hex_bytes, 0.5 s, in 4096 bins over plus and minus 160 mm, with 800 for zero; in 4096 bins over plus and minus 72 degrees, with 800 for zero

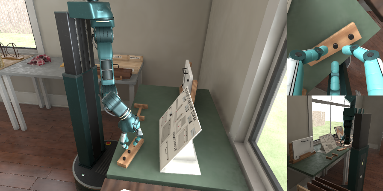R -55 622 686, 1 100 0, -100 1 -4, 34, tips 0 -25 152, 22 13 152, -22 13 152. Base. Camera 712, 1 47 88, 100 -2 0

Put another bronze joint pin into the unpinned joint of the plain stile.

7FB8208F17FF7EE80BC4D800800800800800800800800800800800800
